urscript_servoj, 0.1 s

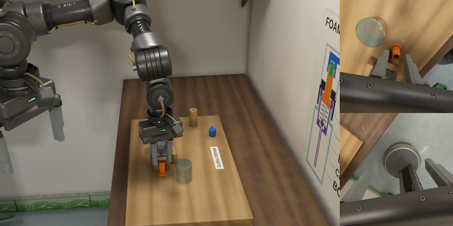R joints 149 25 -122 136 -50 34 -137, 360 -180 343, 0 0 -100, -42 -91 0, 110. L joints 101 19 -122 96 -61 7 102, 536 172 89, 0 0 -100, -90 -43 0, 30. Torso joints 704. Base. Camera 682 -754 738, -11 87 -47, 99 11 -3
servoj([2.5960, 0.4313, -2.1359, 2.3689, -0.8652, 0.5929, -2.3909]) # right
rq_move(0) # right
servoj([1.7578, 0.3263, -2.1241, 1.6712, -1.0614, 0.1291, 1.7723]) # left
rq_move(185) # left
set_torso([0.704])
set_base([0.000, 0.000, 0.0000])

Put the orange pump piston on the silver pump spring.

servoj([2.5967, 0.4313, -2.1353, 2.3701, -0.8649, 0.5927, -2.3894]) # right
servoj([1.7338, 0.3238, -2.1294, 1.6596, -1.0499, 0.1109, 1.7640]) # left
set_base([0.000, 0.000, 0.0001])
